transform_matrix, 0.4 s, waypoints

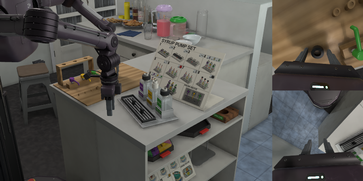R 491 -155 159, 0 0 -100, 4 100 0, 40. L 389 533 26, -1 0 -100, -96 -27 0, 66. Base. Camera 680 -1274 783, -7 90 -43, 100 7 -1
right matrix: -0.999 0.039 0.001 0.491 0.039 0.999 -0.002 -0.155 -0.001 -0.002 -1.000 0.159; gripper: 0.040
left matrix: 0.268 -0.964 -0.005 0.389 -0.964 -0.268 0.002 0.533 -0.003 0.005 -1.000 0.026; gripper: 0.066
base: 0.000 0.000 0.000

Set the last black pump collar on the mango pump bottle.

right matrix: -0.999 0.039 0.001 0.490 0.039 0.999 -0.001 -0.155 -0.001 -0.001 -1.000 0.160
left matrix: 0.268 -0.964 0.000 0.390 -0.964 -0.268 0.003 0.533 -0.003 -0.001 -1.000 0.023
